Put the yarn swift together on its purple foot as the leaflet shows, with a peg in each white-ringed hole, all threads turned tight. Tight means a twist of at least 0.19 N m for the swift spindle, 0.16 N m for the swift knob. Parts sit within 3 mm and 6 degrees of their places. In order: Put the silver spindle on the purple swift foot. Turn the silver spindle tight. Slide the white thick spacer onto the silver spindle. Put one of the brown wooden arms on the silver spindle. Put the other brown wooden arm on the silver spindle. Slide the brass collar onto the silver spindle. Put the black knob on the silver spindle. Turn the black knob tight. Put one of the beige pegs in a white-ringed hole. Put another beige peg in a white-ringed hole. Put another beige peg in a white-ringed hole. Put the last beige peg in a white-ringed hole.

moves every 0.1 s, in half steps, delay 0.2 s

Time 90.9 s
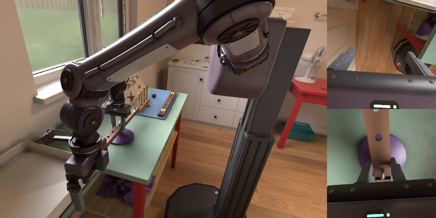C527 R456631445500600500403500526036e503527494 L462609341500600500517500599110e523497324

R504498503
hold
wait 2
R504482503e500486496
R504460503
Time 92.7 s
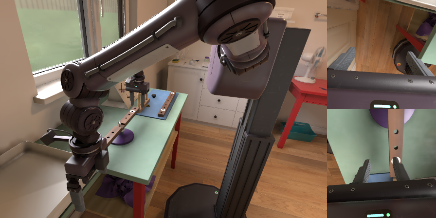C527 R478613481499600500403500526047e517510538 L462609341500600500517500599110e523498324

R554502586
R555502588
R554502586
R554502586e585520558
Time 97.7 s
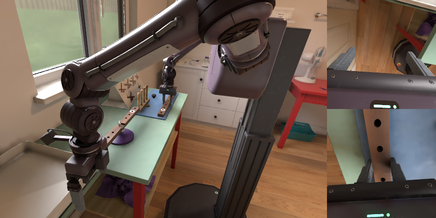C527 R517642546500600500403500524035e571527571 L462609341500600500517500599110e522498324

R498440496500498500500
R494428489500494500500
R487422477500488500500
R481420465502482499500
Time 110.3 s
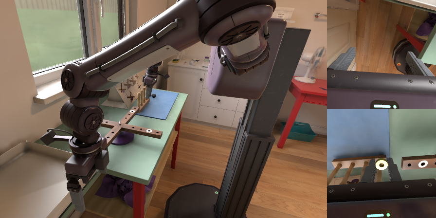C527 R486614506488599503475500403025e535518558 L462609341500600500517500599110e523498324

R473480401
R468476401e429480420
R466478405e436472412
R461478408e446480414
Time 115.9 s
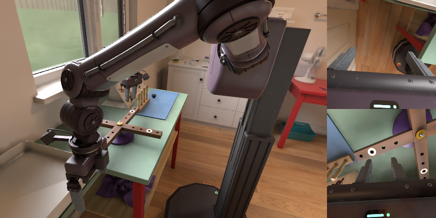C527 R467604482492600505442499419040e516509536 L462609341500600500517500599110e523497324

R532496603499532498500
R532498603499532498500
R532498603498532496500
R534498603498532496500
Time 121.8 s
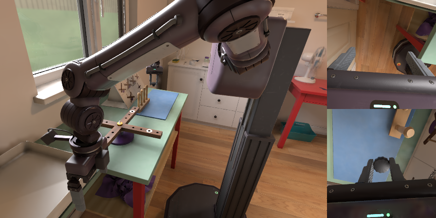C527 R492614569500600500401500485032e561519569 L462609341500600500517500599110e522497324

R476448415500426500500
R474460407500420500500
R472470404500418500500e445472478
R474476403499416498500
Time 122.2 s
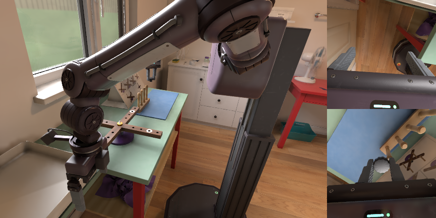C527 R486601549499600500427500432032e556514567 L462609341500600500517500599110e522497324

R473482401500414500500e436468467
R473486401500412500500e434458459
R473490401500412500500e434464454
R473494401498414501500e433476448
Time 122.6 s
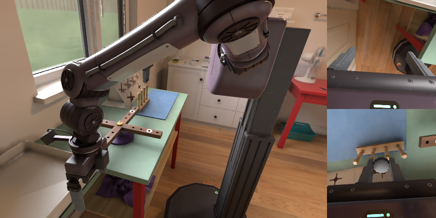C527 R481597529500600501477501403032e546508562 L462609341500600500517500599110e522497324

R473498401498414501500
R471498402500414500500
R473498401500414500500
R474500403498412501500
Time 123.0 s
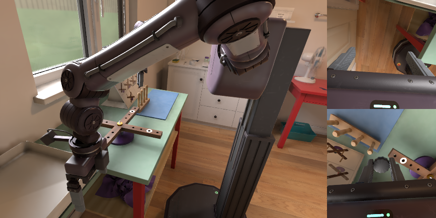C527 R474596507500600500543501410032e531502551 L462609341500600500517500599110e523497324

R474500403498412501500
R473500401500414500500
R472502404500414500500
R474504403498412501500
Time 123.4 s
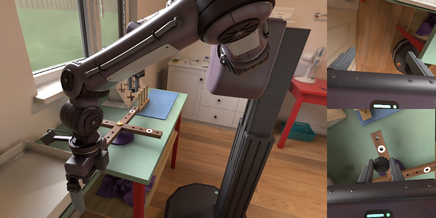C527 R467597481500600501594500465032e515498530 L462609341500600500517500599110e523497324

R474506403498414501500
R474510407500416500500
R477520417500424500500
R480528431498438501500
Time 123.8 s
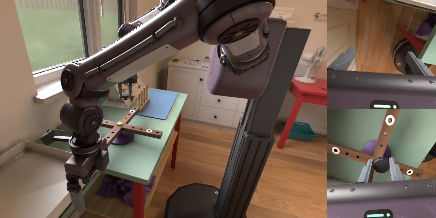C527 R460598459500600500595499531032e508497509 L462609341500600500517500599110e523497324

R489532458499460503500
R497530486499484503500
R502518499498496501500
hold
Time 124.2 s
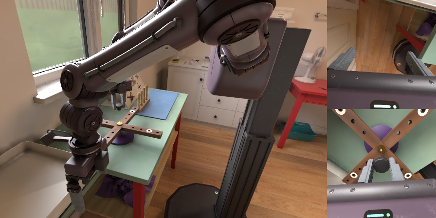C527 R457606448500600500580500559032e506501497 L462609341500600500517500599110e523497324

hold
hold
hold
hold
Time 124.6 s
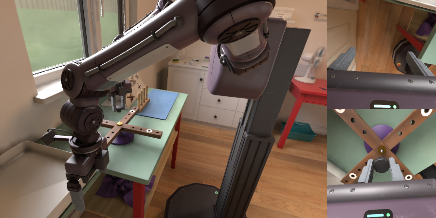C527 R457606449500600500580500560032e505502497 L462609341500600500517500599110e523497324

R505498504
R506498506
hold
hold
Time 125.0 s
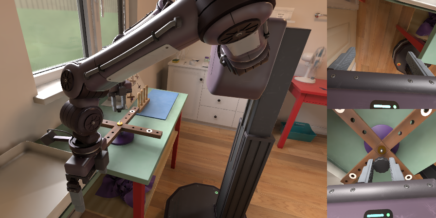C527 R457606449500600500580500560032e505502498 L462609341500600500517500599110e523497324

hold
R501518502
R501538502
R503548501
R501548502
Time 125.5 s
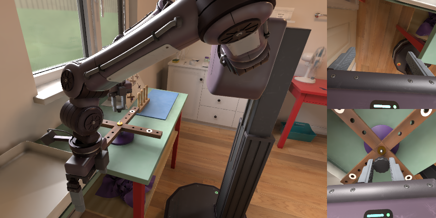C527 R457609449500600500580500560032e505504497 L462609341500600500517500599110e523497324

R502538504
R503524501
R503518501
R504514503
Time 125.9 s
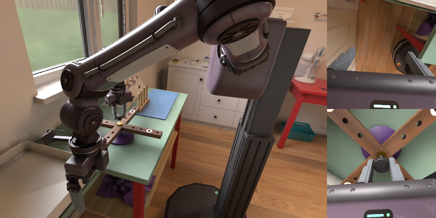C527 R457618449500600500580500560032e504509496 L462609341500600500517500599110e523497324

R504506503
R503502501
hold
hold
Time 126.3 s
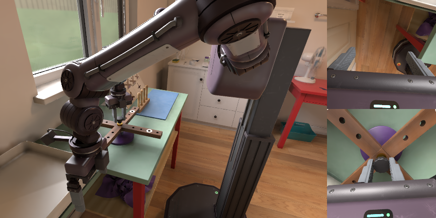C527 R457621449500600500580500560032e503511495 L462609341500600500517500599110e523497324

R503502501500546500500
R503502501500592500500
R503502501498606501500
R503502501498606501500
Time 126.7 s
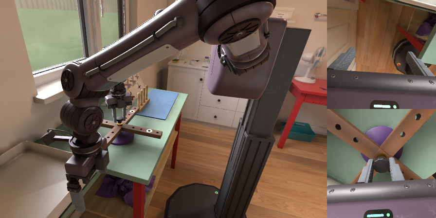C527 R457621449500600501596500529032e503514496 L462609341500600500517500599110e523497324

R503502501498606501500
R501502502499608503500
R501502502501608502500
R501502502500608500500
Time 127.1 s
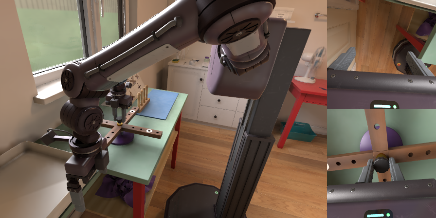C527 R457621449500600500587500450032e503521500 L462609341500600500517500599110e523497324

R501502502501608502500e501520497
R501502502501608502500
R501502502501608502500e501506493
R501502502501608502500e499498489
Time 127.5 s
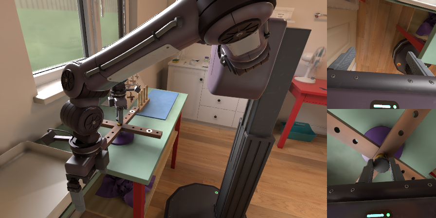C527 R457621449500600500533500405032e503525501 L462609341500600500517500599110e523497324

R501502502501608502500e501506493
R501502502500608500500e501504493
R501502502500608500500e502498492
R501502502500606500500e501504493
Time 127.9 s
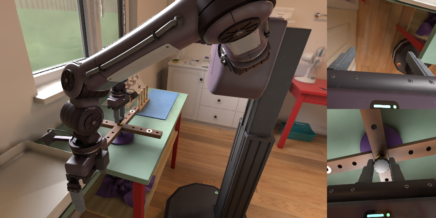C527 R457621449500600500444500417032e503526501 L462609341500600500517500599110e522497324

R502500504500606500500e499504494
R502500504500608500500e498500492
R502500504500608500500e498502492
R502500504500608500500e498504492
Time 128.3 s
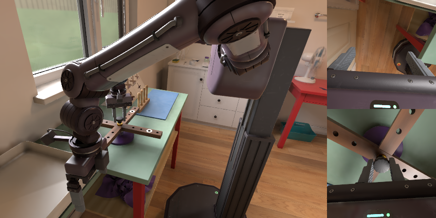C527 R457621449500600500403500475032e503526501 L462609341500600500517500599110e522497324

R502500504500606500500e502504495
R502500504500606500500e498508492
R502500504500606500500e502504495
R502500504500606500500e500498491
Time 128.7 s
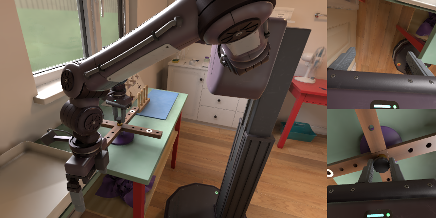C527 R457621449500600500422500562032e503526501 L462609341500600500517500599110e523497324

R504500503500608500500e502504495
R504500503500606500500
R504500503498606501500
R504500503498600501500
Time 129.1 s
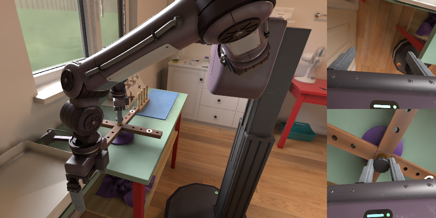C527 R457621449500600500483500599032e503526501 L462609341500600500517500599110e523497324

R503500501500562500500e500510491
hold
hold
hold
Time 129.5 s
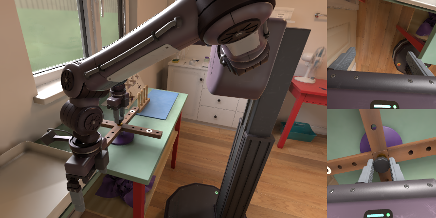C527 R457621449500600501540500592032e503530502 L462609341500600500517500599110e523498324

R504500503500500500514
hold
hold
hold
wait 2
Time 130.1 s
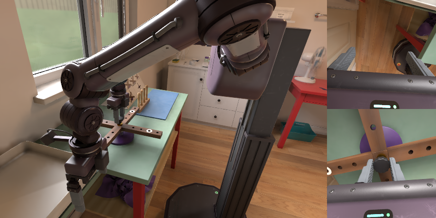C527 R457622449500600501540499592046e503530502 L462609341500600500517500599110e523498324

R503498501498492501500
R503498501498454501500
R503498501500414500500
R503498501500396500500
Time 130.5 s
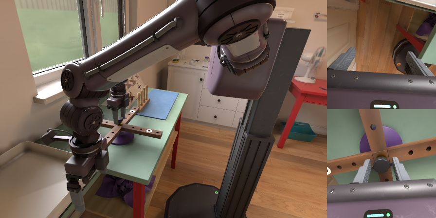C527 R457622449500600500537500593046e503530503 L462609341500600500517500599110e523498324

R503498501500394500500e499474485
R502498504500394500500
R504498503500394500500
R504498503500394500500e499474482
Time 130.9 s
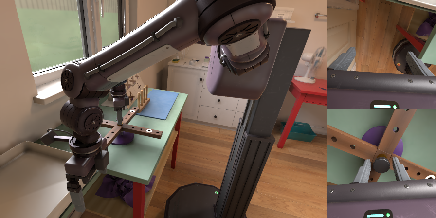C527 R457621449500600500456500590046e503524501 L462609341500600500517500599110e523497324

R501498502501394502500
R503498501501396502500
R505498502500396500500e502470478
R502498504500394500500e502476478
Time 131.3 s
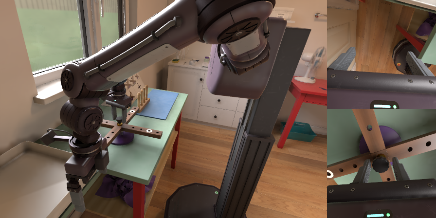C527 R457621449500600500408500538046e503519499 L462609341500600500517500599110e523497324

R501498502500394500500e500492488
R503498501500394500500e500502491
R504500503500394500500e500502496
R504500503500394500500e499506498
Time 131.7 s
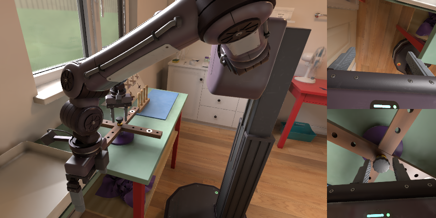C527 R457621449500600500409500459046e503514496 L462609341500600500517500599110e523497324

R503498501500394500500e499506498
R503498501500394500500e500506491
R502498504500394500500e500500496
R502498504500394500500e500500496
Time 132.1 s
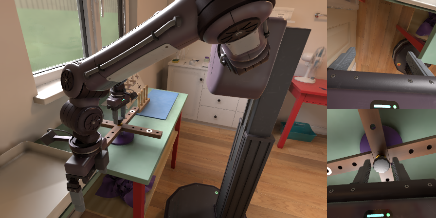C527 R457622449500600500469500405046e503514496 L462609341500600500517500599110e523497324

R503498501500394500500e500504491
R503498501500394500500e499506498
R503498501500394500500e499506498
R504500503500394500500e500502496
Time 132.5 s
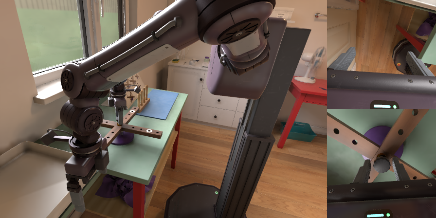C527 R457622449500600500548500412046e503514496 L462609341500600500517500599110e523497324

R504500503500394500500e500500496
R503498501500394500500e500504491
R503498501500394500500e500504491
R503498501500394500500e500502496
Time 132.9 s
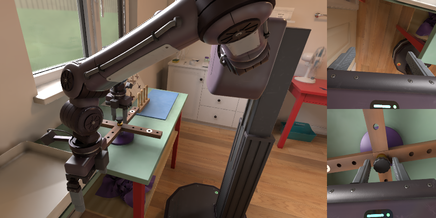C527 R457622449500600500599500486046e503513496 L462609341500600500517500599110e523497324

R502498504500402500500
R502498504500440500500
R503498501500480500500
hold
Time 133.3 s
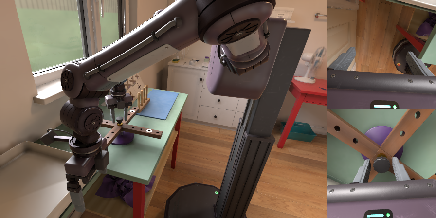C527 R457622449500600500582500557046e503512495 L462609341500600500517500599110e523497324

R504498503500500500460
R504498503500500500460
R504498503500502500460
R503500501500502500460
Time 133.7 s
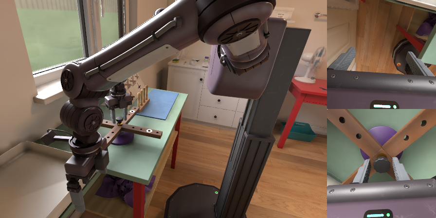C527 R457622449500600500580500560046e503511495 L462609341500600500517500599110e523497324

R503498501500500500467
hold
R503498501500508500500
R503498501498546501500
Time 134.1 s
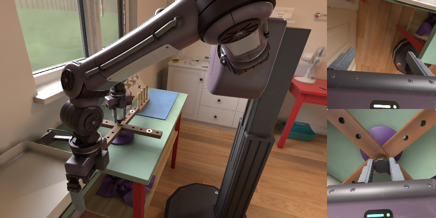C527 R457621449500600500580500560032e503512495 L462609341500600500517500599110e523497324

R503498501498586501500
R503498501500602500500
R503498501498606501500
R503498501498606501500
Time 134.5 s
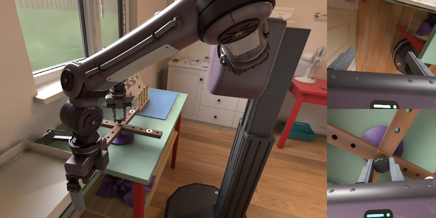C527 R457621449500600500598500519032e503514497 L462609341500600500517500599110e523497324

R501498502500606500500
R501498502500606500500
R501498502499606503500
R501498502499606503500e498518501
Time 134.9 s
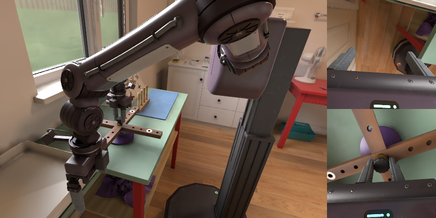C527 R457622449500600500574500433032e503523500 L462609341500600500517500599110e523497324

R501498502498606501500e498506496
R501498502500606500500e502508495
R501498502501606502500e501504493
R501498502501606502500e499496489
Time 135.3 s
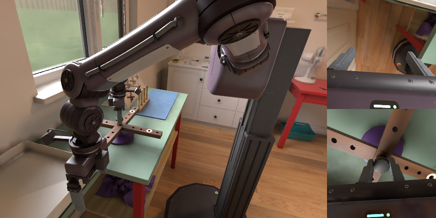C527 R457622449500600500501500400032e503526501 L462609341500600500517500599110e523497324

R501498502500606500500e500504491
R501498502500606500500e501504493
R501498502500606500500e500498491
R502498504501606502500e498502492
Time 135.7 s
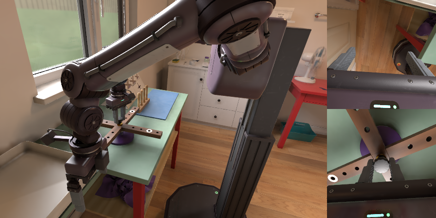C527 R457622449500600500428500431032e503526501 L462609341500600500517500599110e523497324

R502498504501606502500e499504494
R502498504500606500500e501500493
R502498504500606500500e501502493
R502498504500606500500e501500493
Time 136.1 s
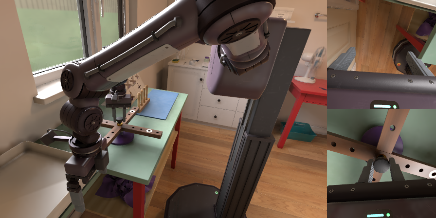C527 R457622449500600500400500506032e503526501 L462609341500600500517500599110e523497324

R502498504500606500500e501500493
R502498504501606502500e498504492
R502498504501606502500e501498493
R502498504500606500500
